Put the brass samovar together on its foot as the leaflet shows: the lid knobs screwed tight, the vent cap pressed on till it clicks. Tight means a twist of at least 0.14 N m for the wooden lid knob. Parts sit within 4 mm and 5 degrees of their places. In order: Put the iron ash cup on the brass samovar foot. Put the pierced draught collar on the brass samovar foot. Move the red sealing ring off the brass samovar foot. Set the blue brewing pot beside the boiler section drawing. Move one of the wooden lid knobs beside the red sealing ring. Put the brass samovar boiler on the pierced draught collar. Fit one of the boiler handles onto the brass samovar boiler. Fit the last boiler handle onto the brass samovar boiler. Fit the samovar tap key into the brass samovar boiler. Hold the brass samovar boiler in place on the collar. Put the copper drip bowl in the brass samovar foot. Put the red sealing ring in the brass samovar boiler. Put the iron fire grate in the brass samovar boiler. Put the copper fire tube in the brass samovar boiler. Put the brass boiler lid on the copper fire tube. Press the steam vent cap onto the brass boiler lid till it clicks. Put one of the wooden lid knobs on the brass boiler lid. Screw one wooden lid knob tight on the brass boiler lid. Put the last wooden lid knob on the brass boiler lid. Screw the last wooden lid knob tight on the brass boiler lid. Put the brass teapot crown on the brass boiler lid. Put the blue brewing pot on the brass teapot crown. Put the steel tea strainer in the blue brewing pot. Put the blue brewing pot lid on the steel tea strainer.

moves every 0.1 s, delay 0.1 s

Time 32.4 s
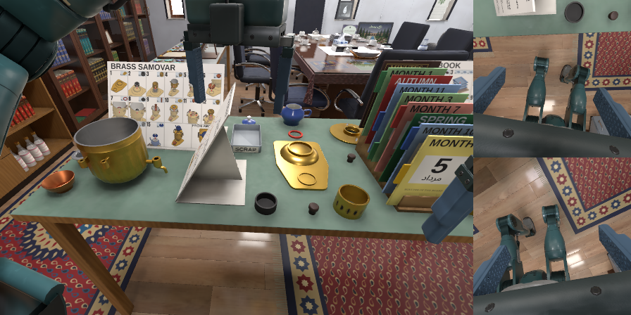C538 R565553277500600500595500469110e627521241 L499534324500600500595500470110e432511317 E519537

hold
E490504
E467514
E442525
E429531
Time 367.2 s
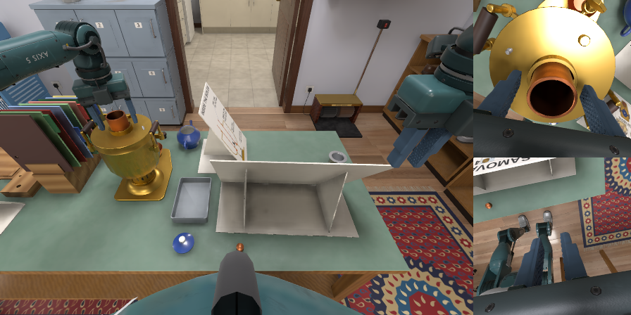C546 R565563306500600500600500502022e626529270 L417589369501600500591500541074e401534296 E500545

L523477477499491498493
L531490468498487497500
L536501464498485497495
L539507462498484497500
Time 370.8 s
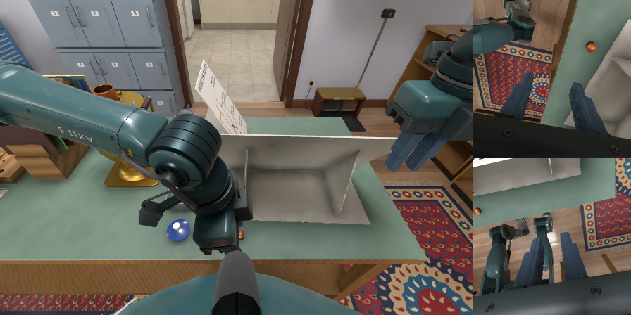C546 R565564306500600500600500502022e626529270 L500593289524597500498500600046e414526303 E500545

R500500500
hold
hold
hold
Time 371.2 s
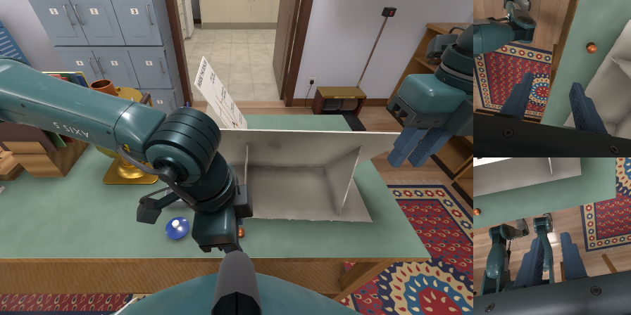C546 R565563306500600500600500502022e626529270 L500592289524597500498500600046e414526302 E500545

L500505503
L500510508
L500519516
L500527523
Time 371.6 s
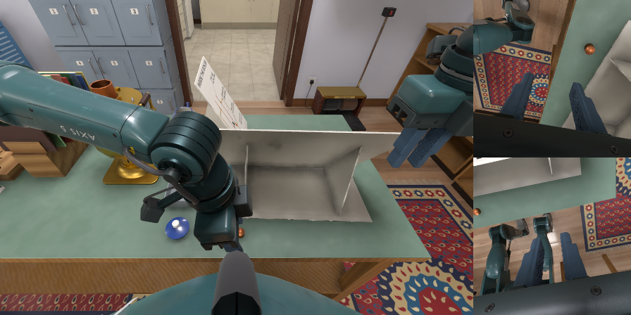C546 R565563306500600500600500502022e626529270 L500594292524597500498500600046e414528303 E500545

L500533528
L499535530501500499500
L499534529
L499530525
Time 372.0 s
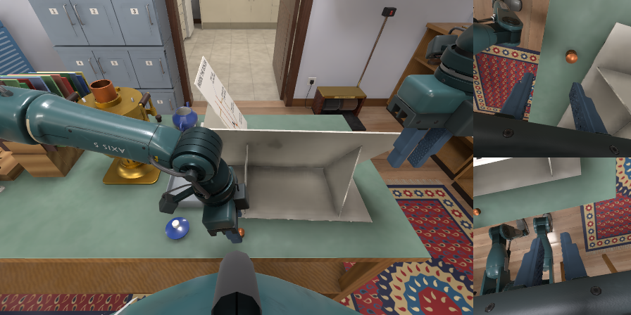C546 R565563306500600500600500502022e626529270 L500609304525597500498500600046e414536303 E500545

L500522518
L500514511
L500506505
hold
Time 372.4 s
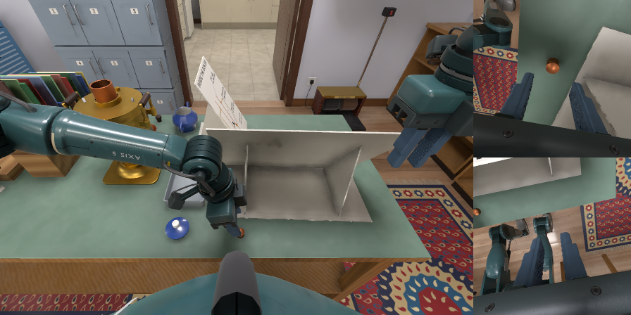C546 R565563306500600500600500502022e626529270 L499617310525597500498500600046e414542304 E500545

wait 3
L500499501
Le502495501
hold
hold
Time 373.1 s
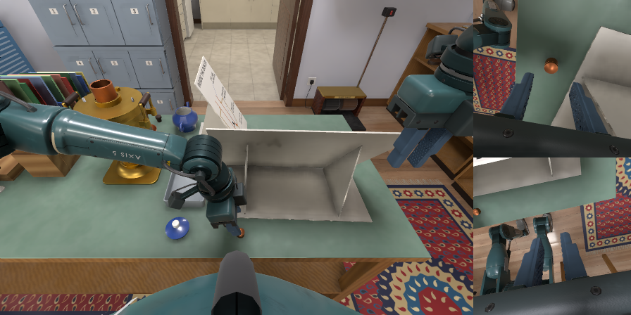C546 R565563306500600500600500502022e626529270 L499617311525597501498500600046e415541304 E500545

hold
hold
L501504499
L501509499
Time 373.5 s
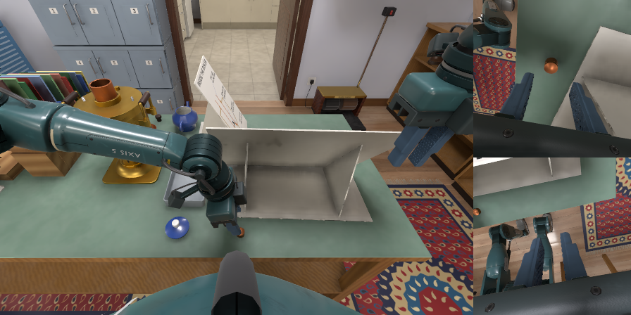C546 R565562306500600500600500502022e626529270 L500617311525597501498500600046e415541304 E500545

L502516498
L504520499
L505521499
L504519499
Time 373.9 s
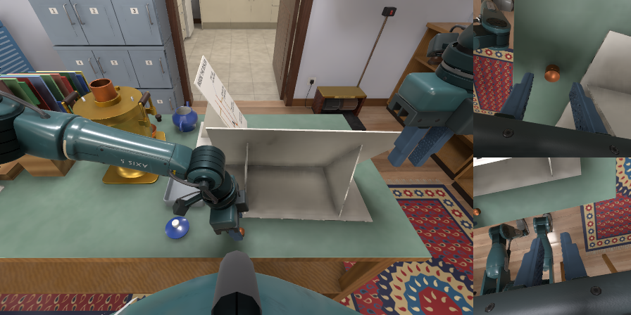C546 R565562306500600500600500502022e626529270 L501623310525597501498500600046e416544305 E500545

L503515500
L502510500
L502505500
hold
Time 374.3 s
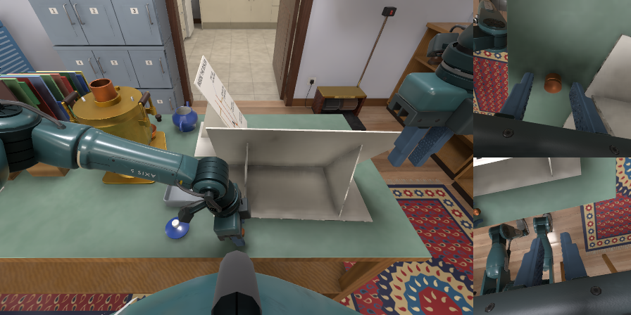C546 R565562306500600500600500502022e626529270 L502629310525597501498500600046e419549305 E500545

L500500500
hold
L500500500499500500460
L500500500499500500460
L500500500500500500460
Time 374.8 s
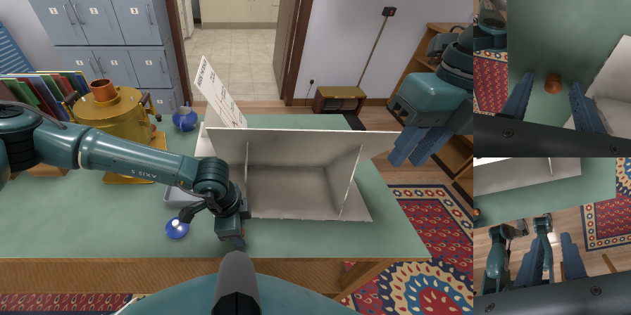C546 R565562306500600500600500502022e626529270 L502629310525597500498500600036e419549305 E500545

hold
hold
hold
hold
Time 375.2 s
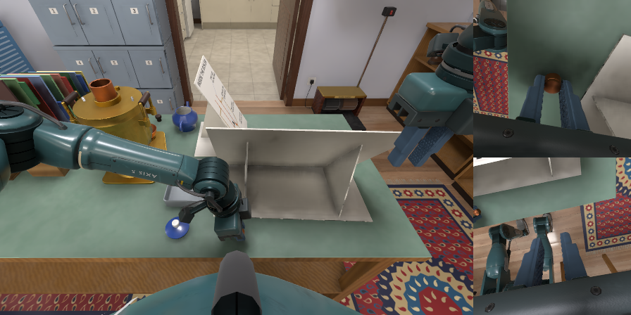C546 R565562306500600500600500502022e626529270 L502629310525597500498500600020e419549305 E500545

L500496500
L499491500
L499484500
L499478500
L499475500
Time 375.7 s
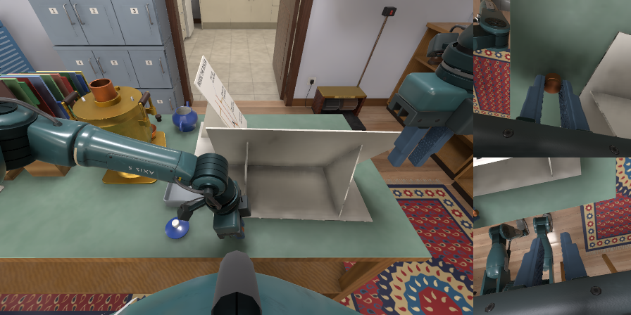C546 R565562306500600500600500502022e626529270 L502625310525597500498500600020e418547305 E500545

L499476500
L499481500
L500488500
L500494500
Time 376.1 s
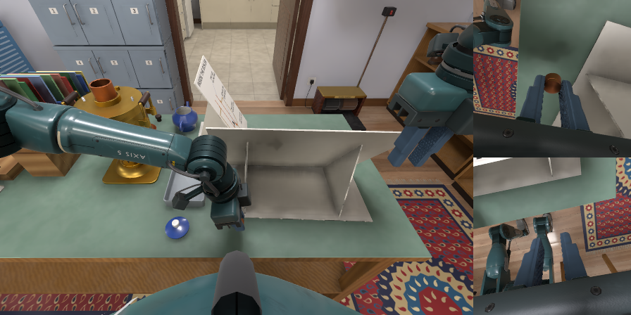C546 R565562306500600500600500502022e626529270 L501615310525597500498500600020e416541304 E500545

hold
hold
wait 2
L497495499500498500500
L492488498500496500500
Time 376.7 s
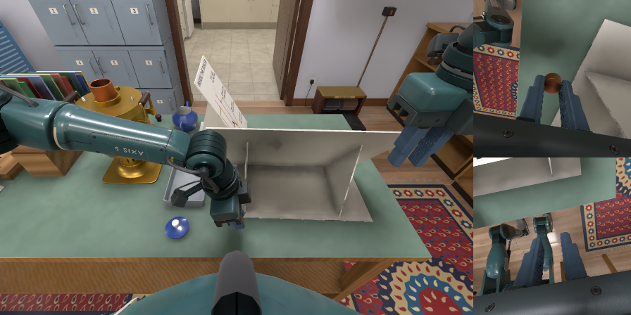C546 R565562306500600500600500502022e626529270 L501614310525597500498500600020e415540304 E500545

L485477497500493500500e484483493
L478468495500490500500e476477488
L473460494500487500500e473476484
L471458493500487501500e470477481
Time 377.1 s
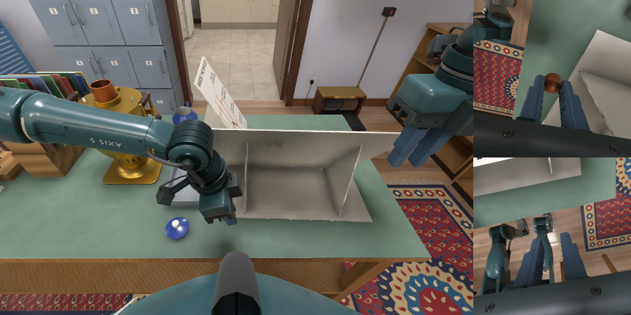C546 R565562306500600500600500502022e626529270 L495605308525597503488500599020e409535301 E500545

L470456497499487501500e470476478
L469458502499487500500e471480475
L469461514500489500500
L470466525500491501500
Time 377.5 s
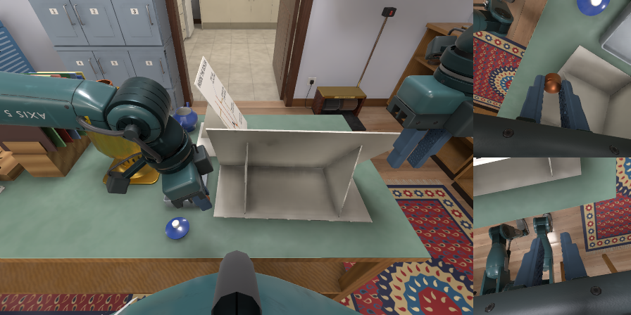C546 R565563306500600500600500502022e626529270 L481585308524597509467500594020e393524289 E500545

L473474537499494501500
L476480544500497500500
L477484547500498500500
L478486547
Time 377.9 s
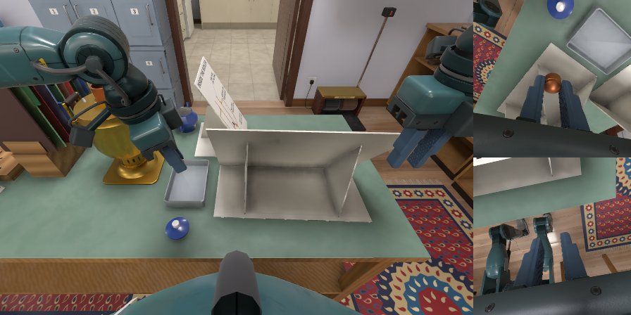C546 R565563306500600500600500502022e626529270 L471576321523597510460500592020e390524285 E500545

L480486548501499500500
L480487548501499500500e509496507
L479487548501499501500
L479486548501498501500
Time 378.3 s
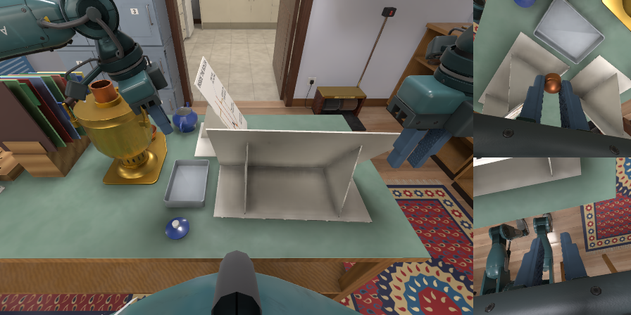C546 R565563306500600500600500502022e626529270 L461570341523597510459501591020e392523287 E500545

L479486548
L477488547500497500500
L474491544500492500500
L470493540501487500500
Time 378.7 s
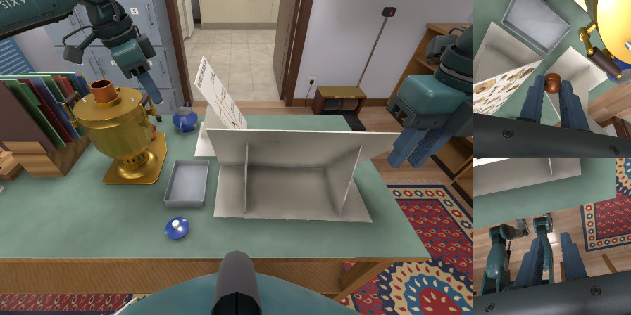C546 R565563306500600500600500502022e626529270 L452564361523597510457501590020e400522293 E500545

L469496533501484501500
L470499526501483501500
L471501520501482501500
L472502516501481500500
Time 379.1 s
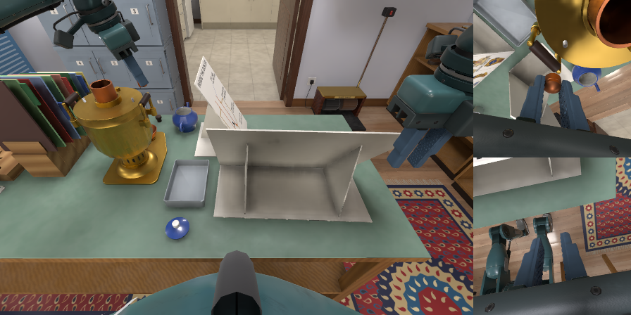C546 R565563306500600500600500502022e626529270 L439562375520597515439501579020e405522297 E500545

L473502514501481500500
L473502514500481500500
L473503513500481500500
L474504511500482501500
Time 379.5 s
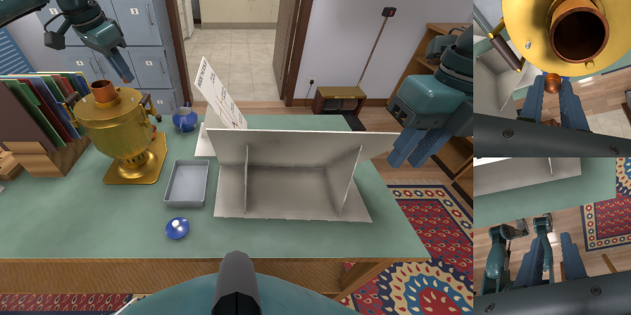C546 R565563306500600500600500502022e626529270 L427563382515597520419500559020e406523298 E500545

L476505504500484501500
L480505497501488501500
L485505491501493500500
L492505489
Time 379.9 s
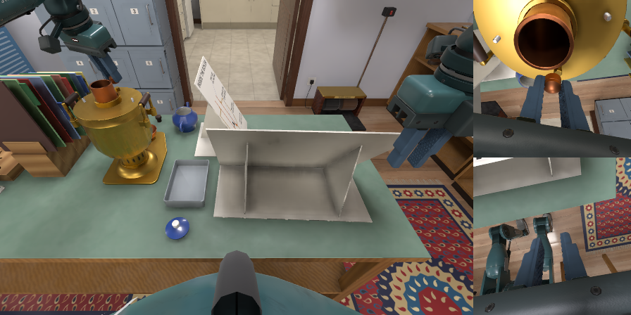C546 R565563306500600500600500502022e626529270 L417565383509597523408499539020e405524297 E500545

L497503493
hold
hold
hold
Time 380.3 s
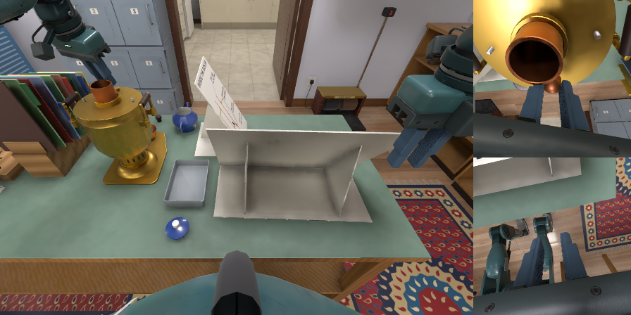C546 R565563306500600500600500502022e626529270 L414566380509597524407500536020e400524294 E500545

L501500501
L502501504
L504501507
L505500509
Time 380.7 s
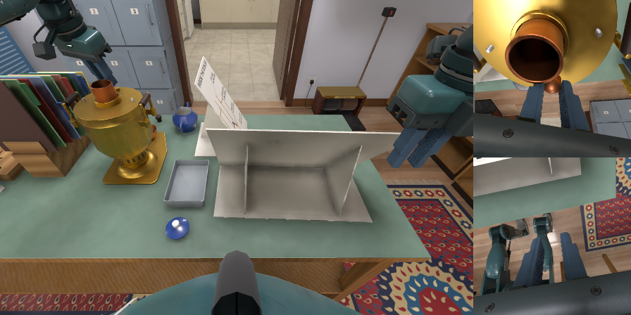C546 R565563306500600500600500502022e626529270 L415566382509597524407500537020e401524295 E500545

L504500508
L503500506
L501501503
L500502501
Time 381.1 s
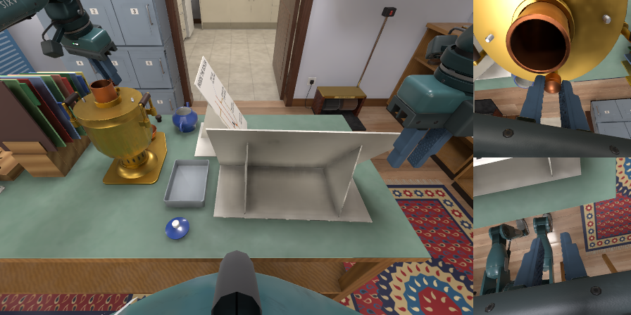C546 R565563306500600500600500502022e626529270 L416567385509597524407500537020e406525298 E500545

L500504500
L500506500
L500506500
L500506500
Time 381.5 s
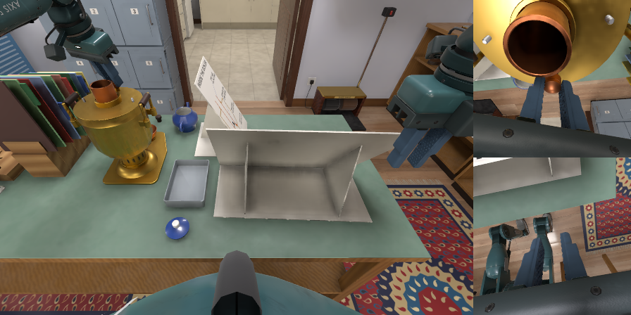C546 R565563306500600500600500502022e626529270 L416568385509597524407500537020e405525298 E500545

L500505500
L500505499
L500503500
hold
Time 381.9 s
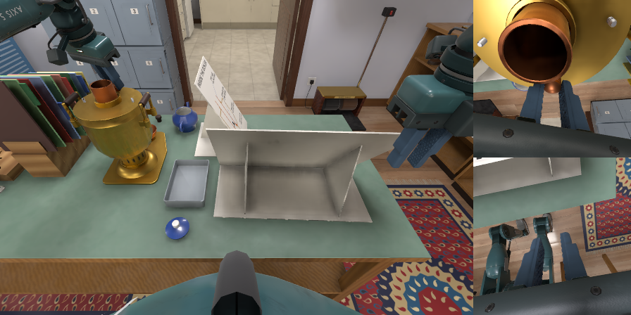C546 R565563306500600500600500502022e626529270 L416570385509597524407500537020e405526297 E500545

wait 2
L500501500
L500502500
L500504500
L500505500
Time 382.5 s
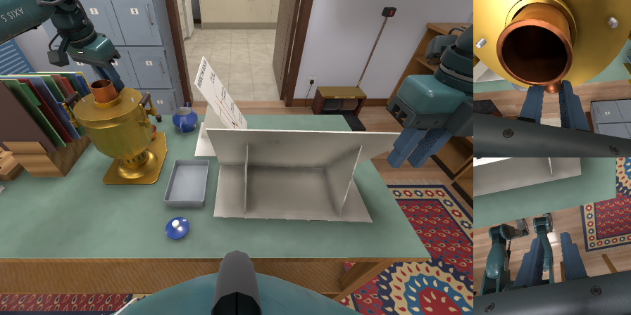C546 R565563306500600500600500502022e626529270 L416571385509597524407500537020e405527298 E500545

L500507500
L500509500
L500511500
L500511499
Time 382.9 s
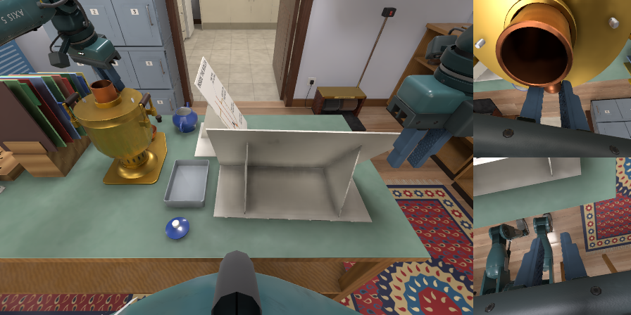C545 R565563306500600500600500502022e626529270 L416571385509596525407499537020e404527298 E500545

L500512499
hold
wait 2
L500510499
L500507499
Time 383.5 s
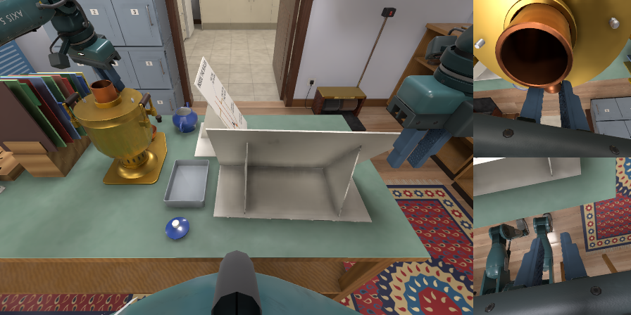C545 R565563306500600500600500502022e626529270 L416571385509596526407499536020e404527298 E500545

L500504499
L500500499
L500497499
L500496500
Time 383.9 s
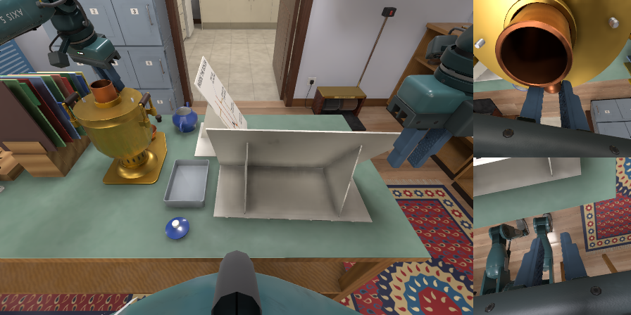C546 R565563306500600500600500502022e626529270 L416571385509597525407499537020e404527297 E500545

L500495500
hold
hold
hold
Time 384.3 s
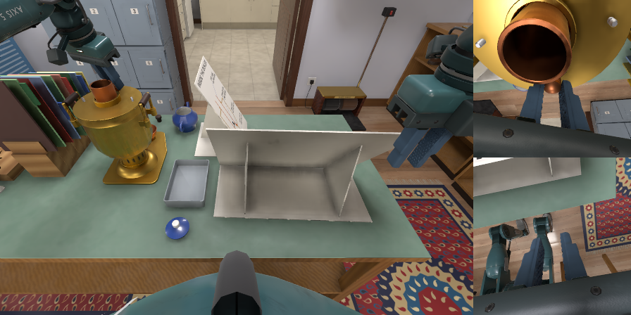C546 R565563306500600500600500502022e626529270 L416570385509597524407499537020e405526298 E500545

L500501500
L500502500
L500503500
L500503500500500500514
L500502499
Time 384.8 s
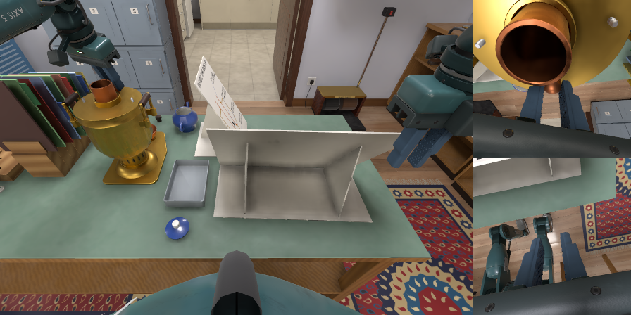C546 R565563306500600500600500502022e626529270 L416571385509597524407500537020e405527298 E500545

hold
L500501500
hold
hold
Le501495500
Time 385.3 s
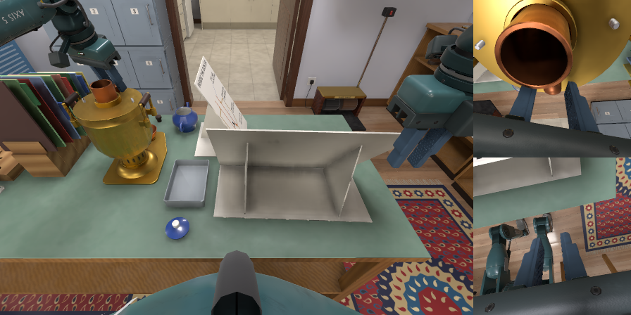C546 R565563306500600500600500502022e626529270 L416572385509597524407500537034e405527298 E500545

R500496500e500496500 L500496500e502492500
R500488500e500489500 L500487500e501488500
R500480500e499483501 L500480500e501483501
R500476500e499480501 L500476500e502479501
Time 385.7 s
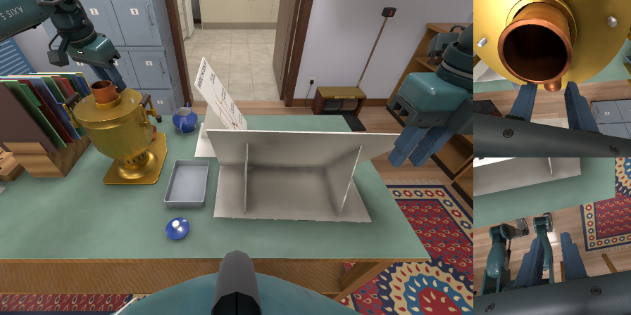C546 R565562306500600500600500502022e626529270 L416571385509597524407500537034e405525297 E500545

R500480500e500481501 L500480500e501481501
R500481500e500481500 L500481500e500481500
R500483500e500482500 L500483500e500482500
R500483500e500483500 L500483500e500483500
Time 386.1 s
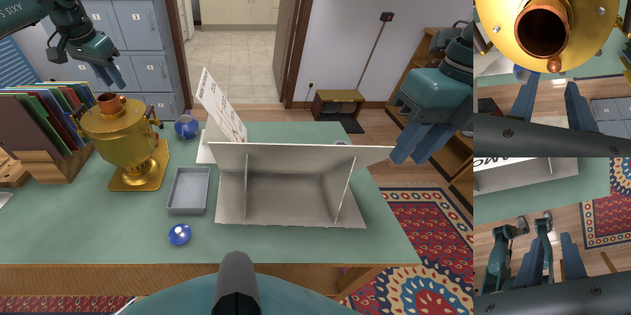C546 R565561306500600500600500502022e626529270 L416570385509597524407500537034e405525298 E500545

R500483500e500483500 L500484500e500483500
R500484500e500483500 L500484500e500483500
R500484500e500483500 L500484500e500484500
R500487500e501484500 L500486500e499485500
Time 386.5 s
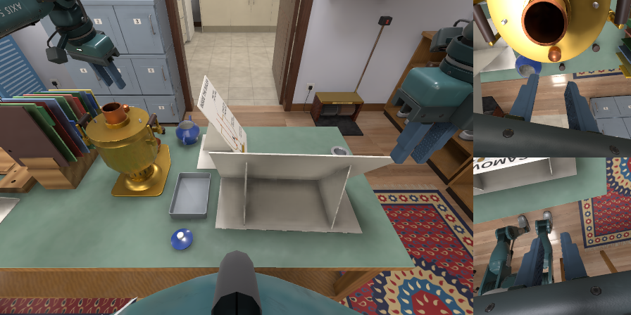C546 R565561306500600500600500502022e626528270 L416569385509597524407500537034e405525298 E500545

R500493500e501489499 Le498489500
hold
hold
hold
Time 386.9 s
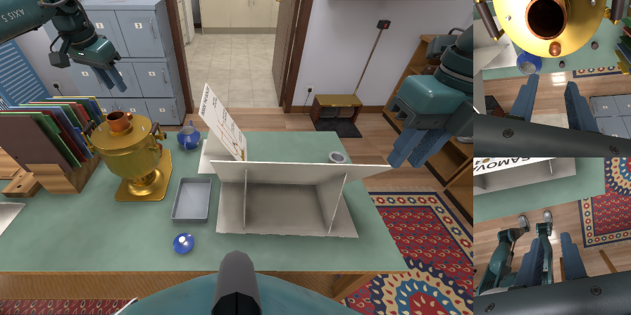C546 R565563306500600500600500502022e626529270 L416572385509597524407500537034e405526298 E500545

hold
L501498496500504500500
L502498492499508501500
L503498486499512501500
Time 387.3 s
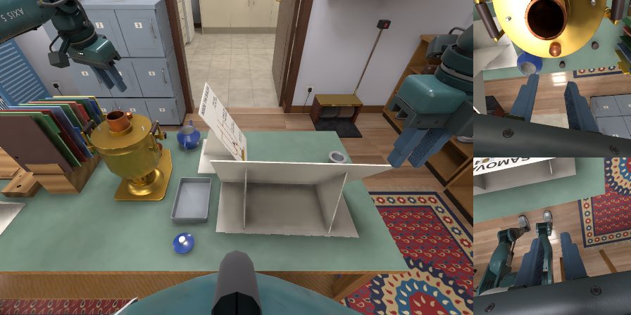C546 R565563306500600500600500502022e626529270 L417571384509597523408500539034e404526297 E500545

L504498483499516502500
L504498481499518502500
L505498481499519501500
L505498480499519501500
